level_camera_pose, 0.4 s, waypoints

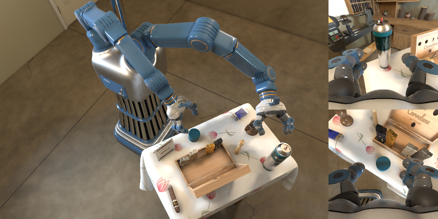R 34 859 459, 54 74 -39, -58 0 -81, 72, tips 0 -48 116, 15 46 118, -15 47 118. L 355 831 394, 4 26 -97, -100 0 -4, 72, tips 0 48 116, 15 -47 118, -15 -47 117. Camera 1932, -7 85 52, 100 8 0
R508715365554574461442500419072t500500500i500500500m500500500 L589708348504526403400500496072t500500500i500500500m500500500

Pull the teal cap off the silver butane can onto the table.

R503700368554574461442500419073m500501500 L588698360504526403400500496073m500499500
